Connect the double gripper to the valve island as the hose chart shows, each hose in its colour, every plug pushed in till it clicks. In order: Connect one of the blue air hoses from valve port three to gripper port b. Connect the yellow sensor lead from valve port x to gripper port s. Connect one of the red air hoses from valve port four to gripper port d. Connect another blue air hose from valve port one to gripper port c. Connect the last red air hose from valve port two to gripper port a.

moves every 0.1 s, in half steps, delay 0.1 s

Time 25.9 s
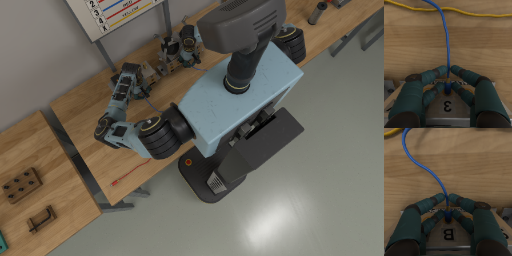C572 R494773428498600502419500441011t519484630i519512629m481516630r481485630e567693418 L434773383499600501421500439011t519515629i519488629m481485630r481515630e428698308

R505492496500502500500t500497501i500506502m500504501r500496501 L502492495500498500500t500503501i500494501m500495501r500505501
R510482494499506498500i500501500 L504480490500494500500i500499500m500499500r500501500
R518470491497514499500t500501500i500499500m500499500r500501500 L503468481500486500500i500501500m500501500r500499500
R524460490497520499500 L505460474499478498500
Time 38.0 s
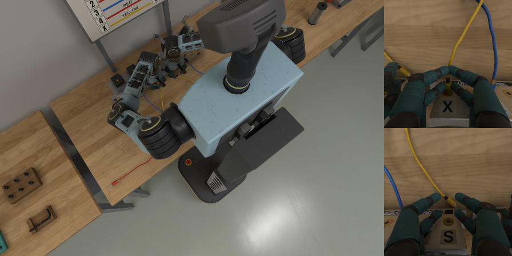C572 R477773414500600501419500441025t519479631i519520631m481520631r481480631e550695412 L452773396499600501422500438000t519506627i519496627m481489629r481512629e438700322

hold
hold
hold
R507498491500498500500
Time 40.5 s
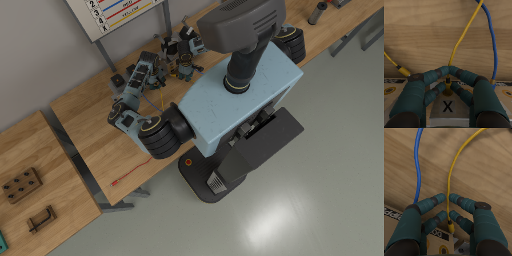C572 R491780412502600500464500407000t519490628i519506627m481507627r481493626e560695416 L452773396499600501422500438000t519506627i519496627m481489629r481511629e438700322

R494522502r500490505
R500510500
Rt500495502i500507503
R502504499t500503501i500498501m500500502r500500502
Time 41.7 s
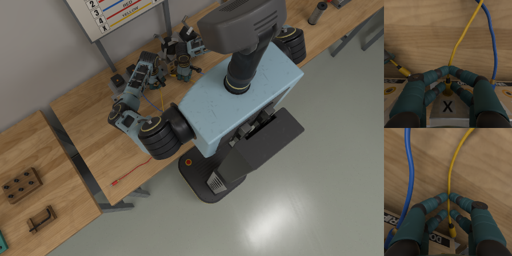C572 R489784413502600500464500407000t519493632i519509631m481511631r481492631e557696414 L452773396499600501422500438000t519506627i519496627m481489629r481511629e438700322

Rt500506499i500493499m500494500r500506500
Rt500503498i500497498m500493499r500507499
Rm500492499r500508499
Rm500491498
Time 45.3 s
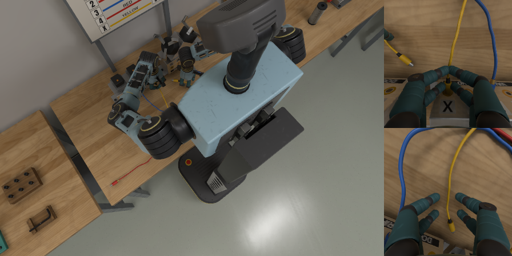C572 R493779405501600500464500407026t519479631i519521631m481525631r481475631e562696415 L452773396500600501422500438000t519506627i519496627m481489629r481511629e438700322

R501476497
hold
R499494498
hold
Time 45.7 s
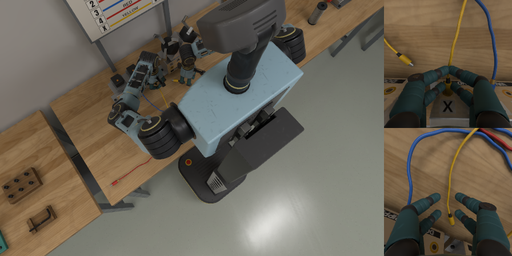C572 R493775405500600500464500407025t519479631i519521631m481521631r481479631e564695417 L452773396500600501422500438000t519506627i519496627m481489629r481511629e438700322

hold
hold
R496500500500494500500
R490502502500488500500
R479506506500480500500
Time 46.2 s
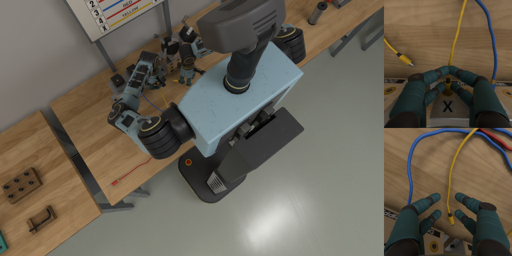C572 R493775405500600500465500406025t519479631i519521631m481521631r481479631e564694417 L452773396500600501422500438000t519506627i519496627m481489629r481511629e438700322

R470508512500472500500
R468508513500470500500
R472506511500474500500
R479504506501482502500
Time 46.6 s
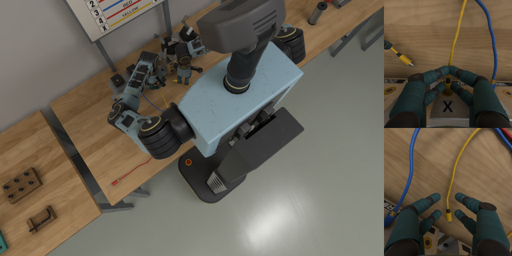C572 R488777407500600500480500402025t519479631i519521631m481521631r481479631e559694416 L452773396500600501422500438000t519506627i519496627m481489629r481511629e438700322

hold
hold
hold
hold
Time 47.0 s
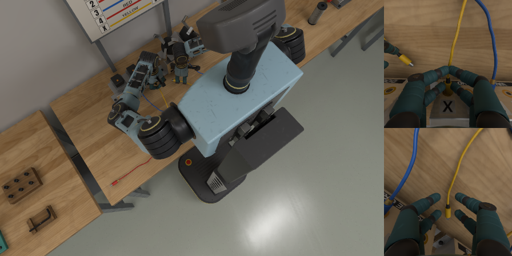C572 R485777408500600500488500401025t519479631i519521631m481521631r481479631e556694415 L452773396500600501422500438000t519506627i519496627m481489629r481511629e438700322

R491508499502498499500
R483518500
R478530500
R479536502500498500500
R485532500
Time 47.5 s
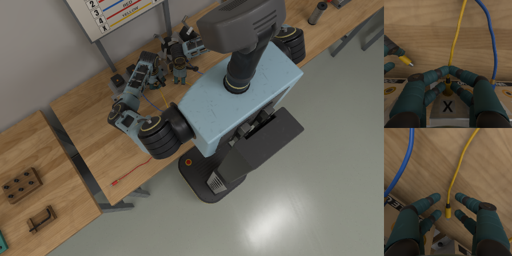C572 R483780408500600500488500401025t519479631i519521631m481521631r481479631e553695413 L452773396500600501422500438000t519506627i519496627m481489629r481511629e438700322

R493524499
hold
Rt500505500i500495500m500495500r500505500
Rt500510500i500494500m500490500r500510500
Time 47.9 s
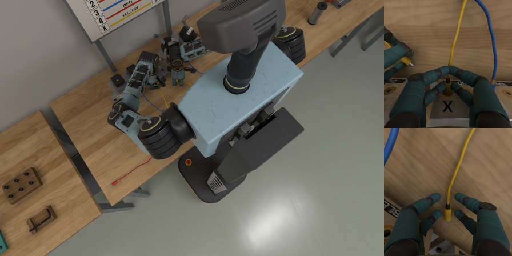C572 R481784408500600500489500401025t519479631i519520631m481521631r481479631e550697411 L452773396499600501422500438000t519506627i519496627m481489629r481511629e438700322

Rt500506498i500490497m500491497r500510497
Rt500521490i500467483m500469484r500531484
Rt500531480i500453464m500456465r500544465
Rt500530479i500458462m500455460r500546460
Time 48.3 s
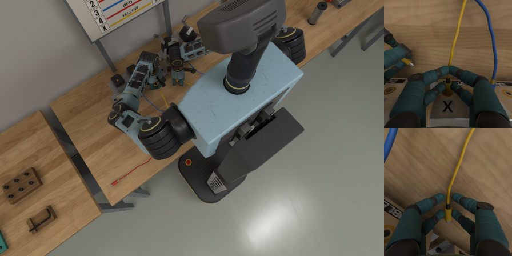C572 R480785408500600500489500401004t519489628i519509628m481513629r481487629e550697411 L452773396500600501422500438000t519506627i519496627m481489629r481511629e438700322

Ri500461464
Ri500462465
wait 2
R504496499
R504484499499504498500e499490509
R505462496500512500500
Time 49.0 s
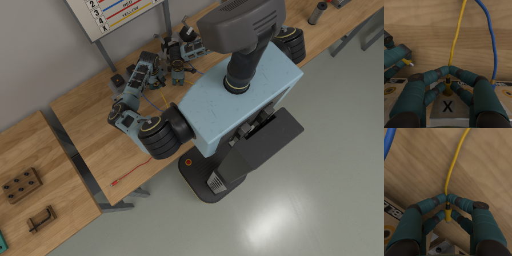C572 R481784408500600500489500401000t519491628i519505627m481512629r481488629e550697411 L452773396500600501422500438000t519506627i519496627m481489629r481511629e438700322

R504440494500520500500
R507422491500528500500
R510414487500534500500
R510422487500540500500
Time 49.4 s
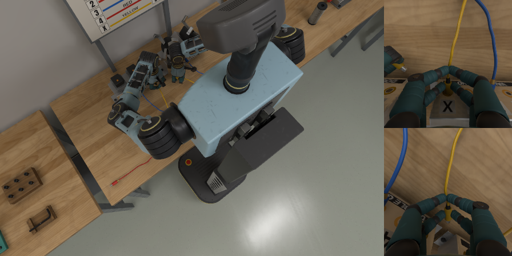C572 R481776408500600500479500402000t519491628i519504627m481512629r481489629e553694415 L452773396500600501422500438000t519506627i519496627m481489629r481511629e438700322

R509440490500544500500
R506464493500546500500
R505484496500546500500
R502496499500546500500
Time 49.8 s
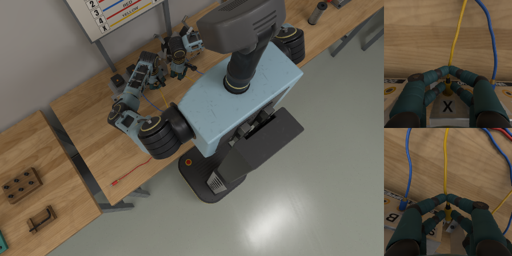C572 R483764406499600501454500411000t519491628i519504627m481512629r481489629e557692417 L452773396500600501422500438000t519506627i519496627m481489629r481511629e438700322

R501504502500544500500
R496514506500542500500
R490524513500538500500
R485532521500532500500
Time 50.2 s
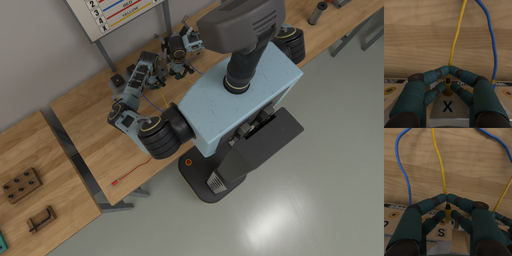C572 R483765407499600501432500427000t518491628i519504627m481512629r481489629e557693416 L452773396500600501422500438000t519506627i519496627m481489629r481511629e438700322

R483536526503524501500
R485530521503514501500
R489522515
R494512507501502502500
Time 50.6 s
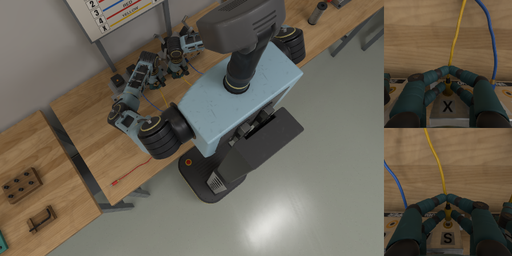C572 R480771411500600501420501439000t518491628i519504627m481512629r481489629e554695414 L452773396500600501422500438000t519506627i519496627m481489629r481511629e438700322

R497504503
R500500500
hold
hold
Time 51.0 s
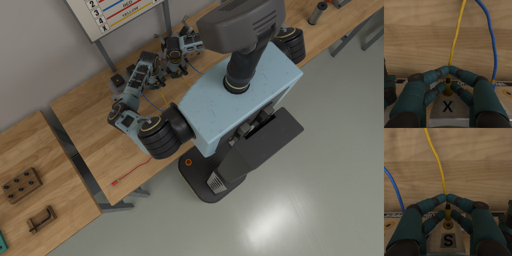C572 R478773412499600501420500440000t518491628i519504627m481512629r481489629e552696413 L452773396500600501422500438000t519506627i519496627m481489629r481511629e438700322

R498498501503500501500
R496498506503500503500
R493498509
R492498512
R493498509
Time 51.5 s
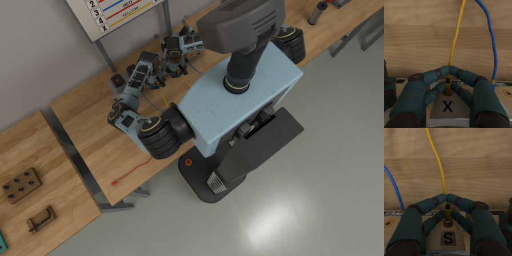C572 R478773413498600503420500440000t518491628i519504627m481512629r481489629e552696413 L452773396500600501422500438000t519506627i519496627m481489629r481511629e438700322

R494498507
R496500506
hold
hold
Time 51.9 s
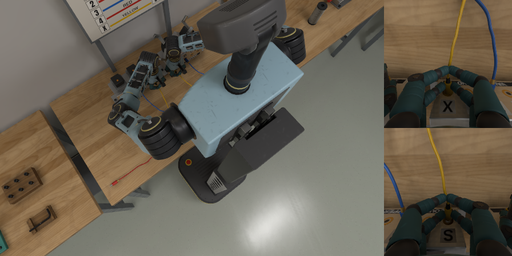C572 R477773414498600502420500440000t518491628i519504627m481512629r481488629e551695413 L452773396499600501422500438000t519506627i519496627m481489629r481511629e438700322

hold
R496498506
R491498510
R488498513
R487498516
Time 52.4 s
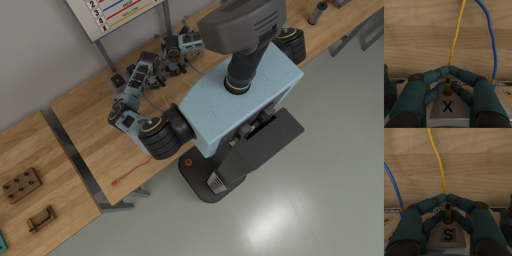C572 R476773415498600502420500440000t518491628i519504627m481512629r481488629e551695412 L452773396499600501422500438000t519506627i519496627m481489629r481511629e438700322

R487500516
R489498515
Rm500456460
R490500513
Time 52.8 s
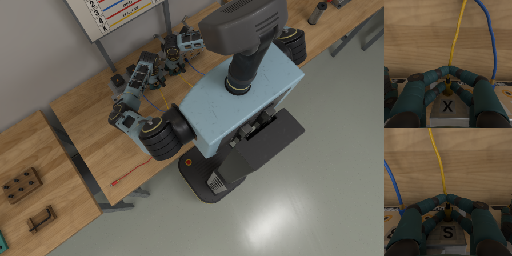C572 R476773416498600502420500440000t518491627i519504627m481511629r481488629e549695412 L452772396499600501422500438000t519506627i519496627m481489629r481511629e438700322

R496500506e498494505
R501500497
R503500497
hold
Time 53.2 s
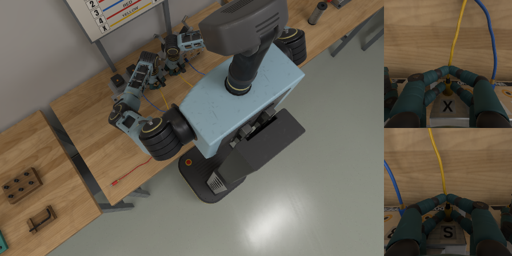C572 R476773416498600503420500440000t518491628i519504627m481511629r481489629e549694413 L452772396499600501422500438000t519506627i519496627m481489629r481511629e438700322

hold
hold
Rt500528481i500463466m500456461r500544461 L497500499t500474482i500536466m500545460r500455460
R498500501t500520488i500472478m500464474r500536474 L498500501t500482489i500528478m500537473r500463473
Rt500503499i500495497m500487494r500513494 Lt500499500i500505497m500514494r500486494
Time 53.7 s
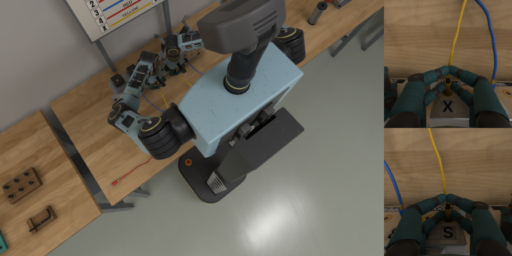C572 R476773416498600503420500440000t518491628i519504627m481511629r481489629e550694413 L452772396500600501422500438000t519506627i519496627m481489629r481511629e438700322

Rt500490503i500514504m500507502r500494502 Lt500513504i500486504m500494501r500507501
R500500500t500488503i500517504m500510502r500491502 Lt500515505i500482505m500491502r500509502
R500498500t500487504i500518504m500510502r500490502 L499498498t500515503i500481504m500490501r500510501
R505492496499504498500t500494501i500510502 L502492495500498500500t500506501i500490502m500492501r500507501
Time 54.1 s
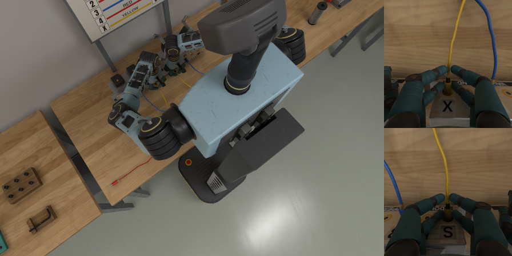C572 R476773416498600503420500440012t518484630i519513629m481515630r481484630e550694413 L452773396499600501422500438011t519515630i519488629m481485630r481515630e438700322

R510480494499508498500t500499500i500503500m500502500r500497500 L504480488500494500500t500501500i500497500m500497500r500503500
R522466491497514499500i500499500r500501500 L507468480500488500500i500501500r500499500
R536458494497522499500m500499500r500501500 L508460471498482501500m500501500r500499500e479492480
R556460499497530497500r500501500 L506460461497476499500
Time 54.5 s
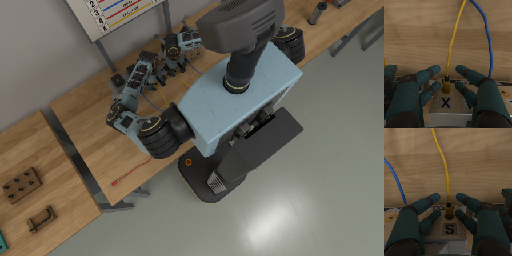C572 R477770415499600502417500444027t518479631i519522631m481521631r481478631e552694414 L452770395499600501424500435027t519521631i519478631m481478631r481522631e436700320

R574466507497536497500 L506466455499472498500m500501500
R590476516497542499500 L503476447499468498500
R601486520497546499500 L501484444500464500500
R608494521499548498500 L502494441498462501500
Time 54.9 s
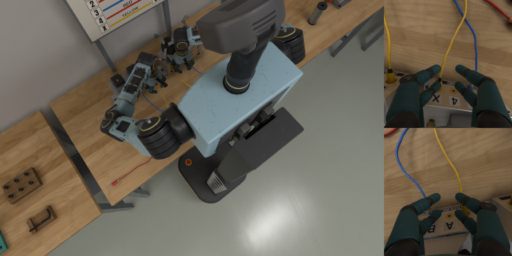C572 R489763416499600501407500462026t518479631i519521631m481521631r481479631e564693418 L453764387500600501435500424025t519521631i519479631m481479631r481521631e432700314

R608500521499548498500 L503500443498462501500
R608506521499546498500 L501506444499464498500
R608512523500546500500 L500510442499464498500
R608514523500546500500 L500514442500464500500
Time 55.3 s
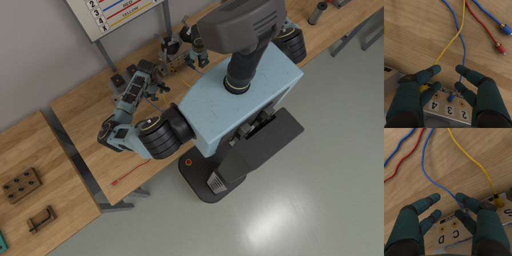C572 R508763421500600500400500491026t518479631i519521631m481521631r481479631e582691419 L453763377500600500455500411025t519521631i519479631m481479631r481521631e430701304

R608514523500548500500e586464489 L502514441498464501500
R608514521499546498500 L502514441500464500500
R608514521499546498500 L500514442500462500500
R608514521499546498500 L500514440500462500500
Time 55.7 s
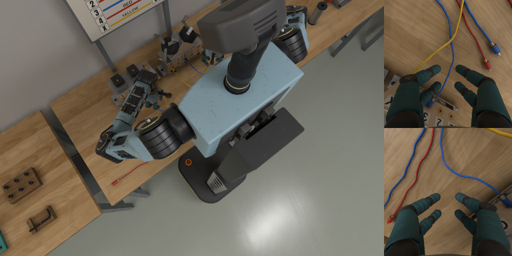C572 R527766425499600501402499520026t518479631i519521631m481521631r481479631e599685417 L454766367500600500476500403025t519521631i519479631m481479631r481521631e429702295

R608512521500548500500 L500514440500464500500
R608512523500548500500 L500514442500464500500
R606512522500546500500 L500514442499464498500
R603516521500544500500 L501518444499464498500
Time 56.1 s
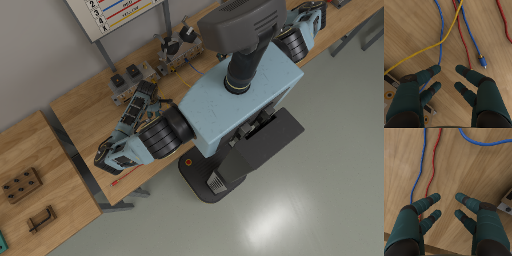C572 R546768430500600500412499548026t518479631i519521631m481521631r481479631e612677413 L454768357499600501499501400025t519521631i519479631m481479631r481521631e429702285

R599520521500542500500 L500522446500466500500
R590526520499540498500 L500526451498468501500
R578528516499536498500 L502530456498472501500
R561528512502528499500 L501530465500478500500
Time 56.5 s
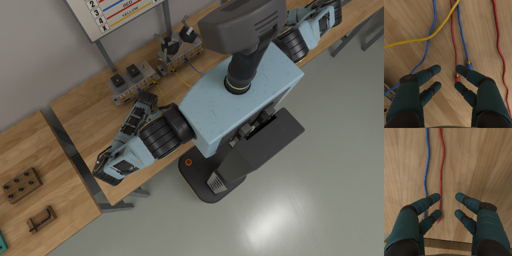C572 R564772434500600500428500569026t518479631i519521631m481521631r481479631e619669410 L454772347500600500521500402025t519521631i519479631m481479631r481521631e430700276

R544524508502520499500 L500526474500484500500
R527516504500512500500 L500518483
R515508500 L500510489500496500500
hold
